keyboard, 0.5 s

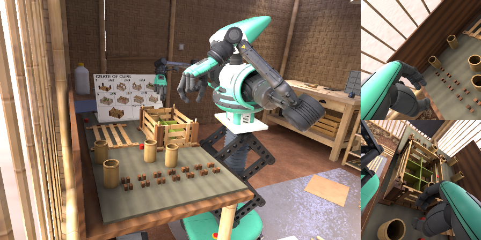R -83 336 1373, 0 100 -1, 15 -1 -99, 24, tips 15 28 124, 24 66 125, 6 66 126, -10 40 66, -21 39 60. L 53 176 743, 0 100 0, 98 0 21, 24, tips 15 -27 125, 23 -67 125, 6 -66 125, -10 -40 66, -21 -39 59. Base. Camera 512, 2 32 95, 100 -8 0

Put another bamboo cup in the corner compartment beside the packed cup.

L> x1 B -6 -14 -5.2
